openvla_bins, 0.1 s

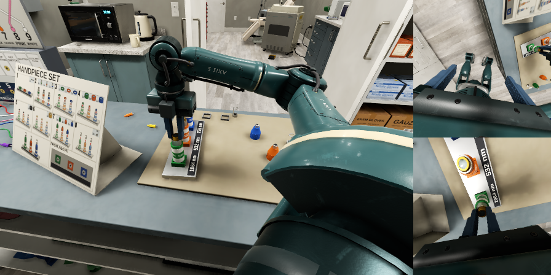R -85 -10 526, -1 79 61, 98 12 -14, 19. L -241 -38 134, 0 79 62, 68 -45 58, 110. Base. Head -47 38. Camera 454, 0 -79 -62

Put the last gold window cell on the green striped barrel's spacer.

128 128 128 128 128 128 30 128 128 128 128 128 128 255 128 128 128 128 128
